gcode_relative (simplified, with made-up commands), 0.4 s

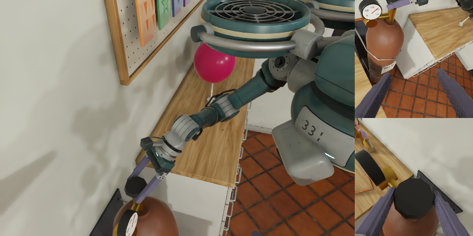R 476 -233 1262, 70 -1 -72, -2 -100 0, 63. L 366 79 1376, -14 -69 -71, -87 -26 43, 80. Camera 546 186 1851, -34 -69 -63, -89 46 -2

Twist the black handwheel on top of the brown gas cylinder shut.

T1 G91 G1 X-0.5 Y-0.1 Z-1.0 A-0.4 B0.3 C-16.6 S53.0
